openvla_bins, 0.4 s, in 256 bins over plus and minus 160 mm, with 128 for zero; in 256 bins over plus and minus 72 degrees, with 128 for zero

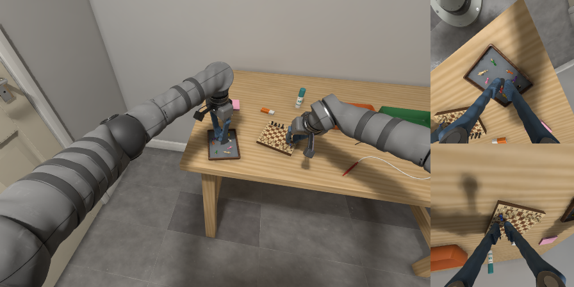R 288 -20 830, -5 25 97, -100 -5 -4, 10. L 20 -30 842, 5 67 74, -59 -58 56, 8. Camera 629, 0 -70 -71

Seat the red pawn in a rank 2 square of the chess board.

87 124 100 126 129 146 21 134 134 119 133 135 123 17
